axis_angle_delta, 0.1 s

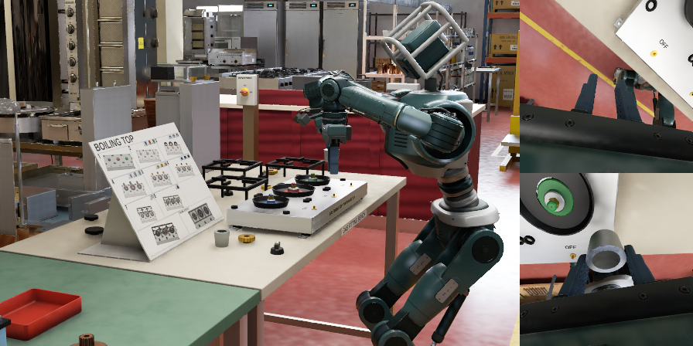R 306 -169 978, -29 6 -96, -22 -98 1, 51. L 385 362 1012, 0 0 -100, 0 -100 0, 27. Base. Camera 686 2290 1362, -6 -98 -18, -100 6 0

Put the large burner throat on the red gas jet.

right position: 3.1 4.3 0.2; rotation: 0.80 -0.48 -0.35 0.3; gripper: 4.1
left position: 0.0 0.0 0.0; rotation: -1.00 0.01 -0.08 0.1; gripper: 2.7
base: 0.0 0.0 0.0
